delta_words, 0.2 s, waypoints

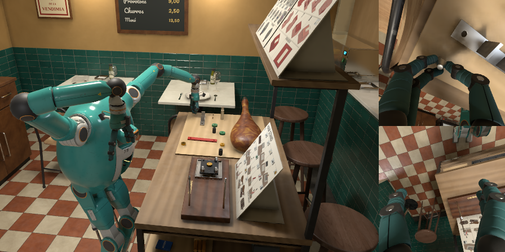R -251 573 1031, 0 100 0, 31 0 95, 126, tips 0 -75 146, 12 74 147, -12 74 147. L 50 845 2062, 1 100 -1, 40 -1 -92, 6, tips 0 13 144, 12 -15 146, -12 -4 145. Base. Camera 1767, 1 42 91, 100 -1 0

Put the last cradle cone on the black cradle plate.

R right 0 L right 1 up 24 near 32 tipaway 0 close 6t500491496i500512496m500505498
